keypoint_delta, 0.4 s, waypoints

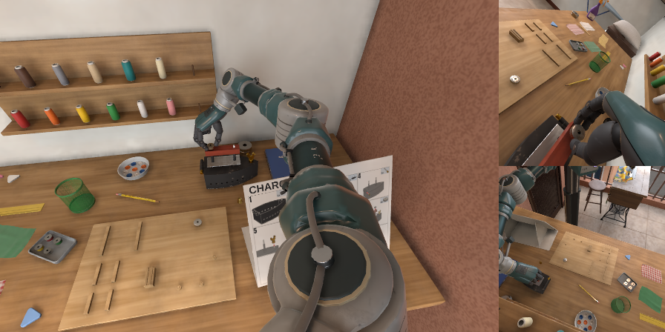R -132 525 633, 1 100 0, -94 1 -34, 20, tips 15 30 124, 24 65 126, 6 65 125, -10 40 66, -22 39 60. Base. Head -60 45. Camera 704, 0 71 71, 100 0 0

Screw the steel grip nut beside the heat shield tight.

R500500500485501489516501508t501514496i499488497m500490497r500500495l501500496 B500500500
